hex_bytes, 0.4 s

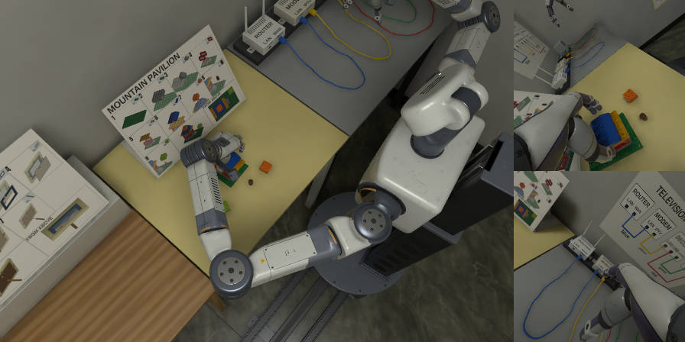R 337 996 959, 0 100 0, -83 0 56, 96, tips 15 -12 123, 21 106 124, 4 106 125, -13 107 122, -28 104 102. L -78 1148 522, -2 100 2, -59 0 -81, 73, tips 15 -2 124, 24 -91 126, 6 -91 126, -10 -40 63, -22 -39 57. Base. Camera 1252, 0 92 39, 100 0 0

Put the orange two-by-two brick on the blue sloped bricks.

8008008008008008000008008008008008008008008008008008008008008008007FA7FF7728008008003D080080080080080080080080080080080182380A801814800800800
